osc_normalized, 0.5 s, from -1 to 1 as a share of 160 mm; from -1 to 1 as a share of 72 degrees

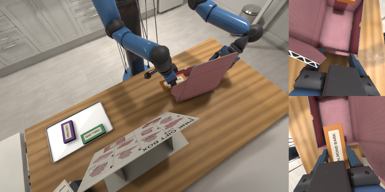R 510 -56 113, 4 33 -94, 99 -14 0, 57. L 548 204 85, -9 -54 -84, -99 16 0, 80. Base. Camera 811 -344 692, -45 19 -87, 49 87 -6

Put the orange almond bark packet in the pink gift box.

[0.095, 0.608, -0.069, -0.001, 0.002, -0.015, 0.00, 0.000, 0.000, 0.000, 0.000, 0.000, 0.000, -0.71, 0.000, 0.000, 0.000]
